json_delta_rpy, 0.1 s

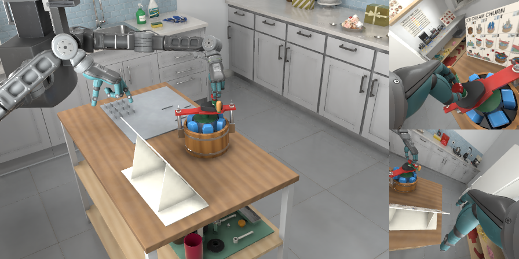R 399 -400 494, 0 0 -100, 98 17 0, 72, tips 15 -12 123, 16 105 124, 7 44 75, -10 40 66. L 702 97 272, 0 0 -100, -24 97 -1, 21, tips 18 -29 124, 23 -68 125, 6 -61 125, -10 -43 55. Base. Camera 783 -1483 1035, -10 85 -51, 99 8 -6

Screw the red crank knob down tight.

{"right": {"grip": 0.74}, "left": {"position": {"x": -0.2, "y": -0.3, "z": -0.5}, "rotation": {"roll": 0.2, "pitch": 0.1, "yaw": -0.2}, "grip": 0.06, "middle": {"middle_x": 0.0, "middle_y": -1.0, "middle_z": 0.9}}}
